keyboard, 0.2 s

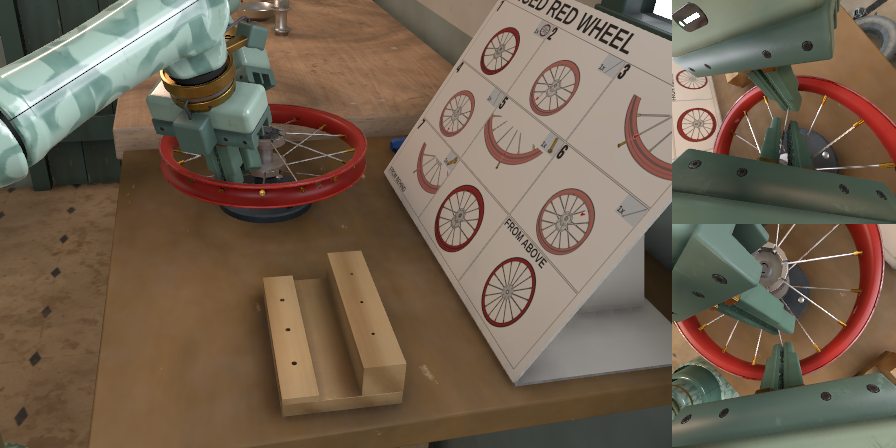R -107 331 667, 11 94 33, 95 -1 -32, 2. L -94 328 702, 29 78 -56, -76 54 37, 10. Base. Camera 406, 2 50 87, 100 -3 0

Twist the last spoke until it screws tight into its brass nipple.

R> x2 L> f1 w2 i8 q5 j21
